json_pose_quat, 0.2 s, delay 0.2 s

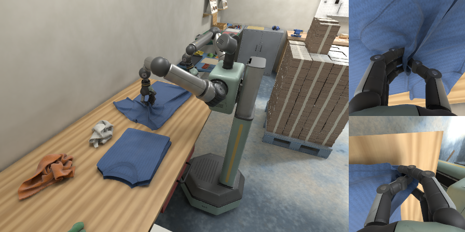R 302 -228 933, -44 -1 -90, -90 2 44, 0, tips 0 4 138, 23 -9 140, 0 18 149, -23 -9 140. L 531 188 910, -3 -4 -100, 45 89 -5, 2, tips 0 8 142, 23 -9 145, 0 -12 146, -23 -8 145. Base. Camera -97 1263 1635, 31 -77 -55, -92 -39 3
{"right": {"position": [0.302, -0.228, 0.933], "rotation": [0.164, 0.683, -0.694, -0.155], "gripper": 0.000, "thumb": [0.000, 0.004, 0.138], "index": [0.023, -0.009, 0.140], "middle": [0.000, 0.018, 0.149], "ring": [-0.023, -0.009, 0.140]}, "left": {"position": [0.531, 0.188, 0.910], "rotation": [0.012, -0.234, -0.972, 0.025], "gripper": 0.002, "thumb": [0.000, 0.008, 0.142], "index": [0.023, -0.009, 0.145], "middle": [0.000, -0.012, 0.146], "ring": [-0.023, -0.008, 0.145]}, "base": [0.000, 0.000, 0.000]}

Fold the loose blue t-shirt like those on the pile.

{"right": {"thumb": [0.000, 0.018, 0.128], "middle": [0.000, -0.010, 0.138], "ring": [-0.023, -0.009, 0.139]}, "left": {"position": [0.528, 0.191, 0.925], "gripper": 0.001, "thumb": [0.000, 0.003, 0.140], "index": [0.023, -0.007, 0.144], "middle": [0.000, -0.006, 0.144], "ring": [-0.023, -0.007, 0.145]}}
